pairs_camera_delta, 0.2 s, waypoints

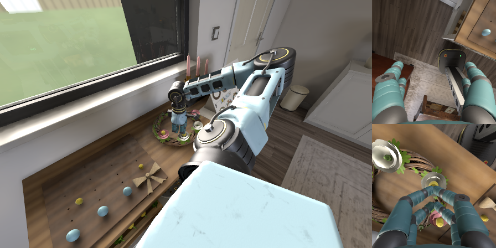R -29 34 648, 1 70 71, -24 69 -68, 0, tips 19 -5 130, 19 4 130, -19 5 132, -19 -6 131. L -391 386 38, 0 70 71, 39 -65 65, 112, tips 19 66 131, 19 -66 131, -19 -66 131, -19 66 131. Base. Head -67 45. Camera 582, 0 -70 -71

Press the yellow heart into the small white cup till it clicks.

R: position x=+0 y=+7 z=+7 rotation rx=+0.0 ry=-0.1 rz=+0.1 thumb thumb_x=+0 thumb_y=+4 thumb_z=-1 index index_x=+0 index_y=-7 index_z=-3 middle middle_x=+0 middle_y=-9 middle_z=-4 ring ring_x=+0 ring_y=+9 ring_z=-4 | L: position x=+0 y=+0 z=+0 rotation rx=-0.1 ry=-0.1 rz=+0.0 | base forward=+0 left=+0 turn_left=+0.0
